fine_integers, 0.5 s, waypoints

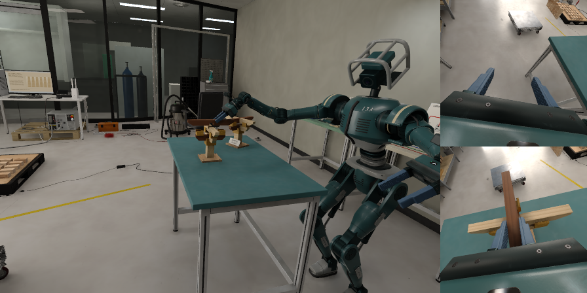R 727 -384 1036, 78 -2 -63, -3 -100 0, 24. L 582 587 1051, 72 -31 -62, -40 -92 -1, 80. Base. Camera 1182 978 1325, -32 -90 -30, -95 32 5
72728,-38421,103591,28188,-334,13536,2359,58174,58657,105097,26231,-5509,12739,7967,0,0,0

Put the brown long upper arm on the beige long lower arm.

72791,-38600,101493,28184,-330,13548,0,58173,58648,105101,26233,-5510,12739,7967,0,-2,-3
